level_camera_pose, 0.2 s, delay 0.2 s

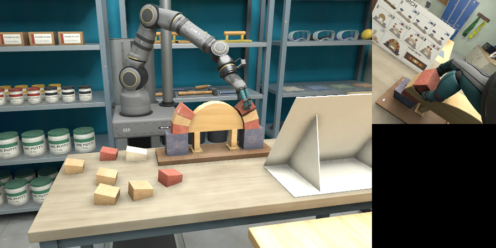R 204 242 992, 27 96 3, 18 -2 -98, 44, tips 12 11 104, 17 67 105, 3 67 105. Base. Camera 423, 0 30 95, 100 1 0
R551560498527596503518498402044t500500500i500500500m500500500 B500500500

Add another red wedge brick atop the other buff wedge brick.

R551562498527596503518498402029t503528493i500482496m500489497
